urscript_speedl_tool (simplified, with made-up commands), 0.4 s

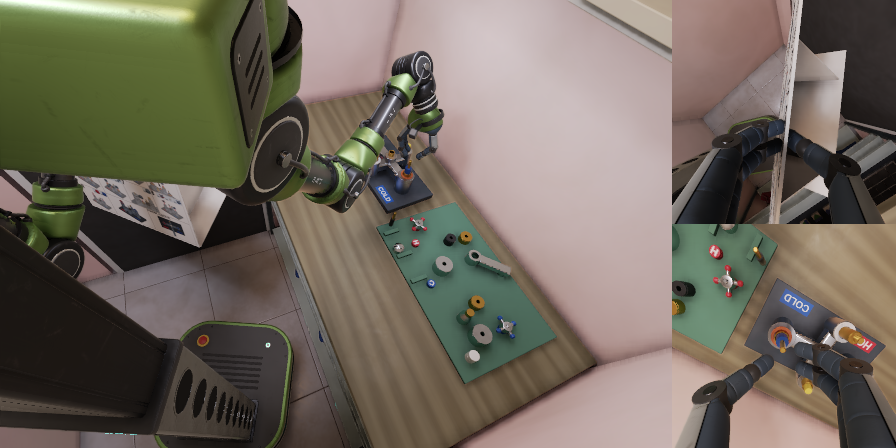R 277 637 699, 0 100 -1, -87 0 49, 22, tips 0 -20 145, 12 19 147, -12 19 146. L -517 599 605, -29 96 -2, 37 13 92, 0, tips 0 7 144, 12 -6 146, -12 -7 146. Base. Camera 1671, 7 82 56, 100 -8 0

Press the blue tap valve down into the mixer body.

right: speedl(in_tool([-0.001, 0.048, 0.013, -0.01, -0.02, 0.00]), a=5)
right: rq_move(211)
right: set_thumb([0.000, 0.000, 0.000])
right: set_index([0.000, 0.000, 0.000])
right: set_middle([0.000, 0.000, 0.000])
left: speedl(in_tool([-0.001, 0.001, 0.000, 0.00, 0.00, 0.00]), a=5)
left: rq_move(255)
left: set_thumb([0.000, 0.000, 0.000])
left: set_index([0.000, 0.000, 0.000])
left: set_middle([0.000, 0.000, 0.000])
set_base([0.000, 0.000, 0.000])
